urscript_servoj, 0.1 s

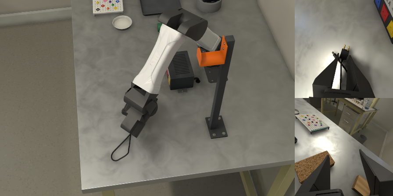R joints -62 -2 143 48 21 48, 289 -370 119, 80 48 -35, 60 -63 50, 75. L joints -43 38 94 72 55 8, 335 417 23, 15 -65 -75, -81 35 -47, 25. Camera 419 1267 1118, -7 -60 -80, -99 15 -2
servoj([-1.0898, -0.0268, 2.4872, 0.8419, 0.3621, 0.8404]) # right
rq_move(0) # right
servoj([-0.7538, 0.6585, 1.6358, 1.2646, 0.9565, 0.1369]) # left
rq_move(170) # left

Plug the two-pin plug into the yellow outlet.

servoj([-0.7535, 0.6585, 1.6398, 1.2581, 0.9560, 0.1395]) # left
rq_move(230) # left
